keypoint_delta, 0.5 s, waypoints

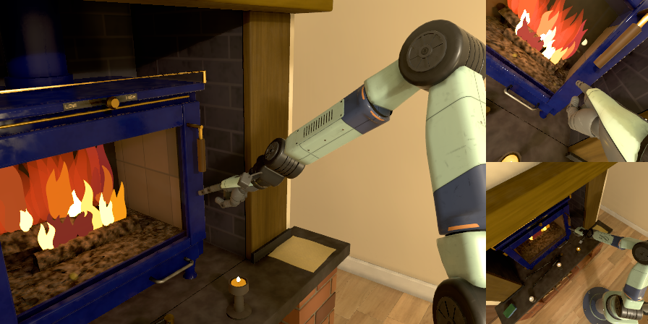R -41 438 941, -17 98 14, -76 -22 61, 0, tips 26 84 87, 27 144 96, 5 40 64, -9 37 58, -21 38 55. Camera 1332, 0 30 95, 100 1 0

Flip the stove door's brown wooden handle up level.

R508418512490499509491496509t501500500i500500501m500500500r500500500l500500500
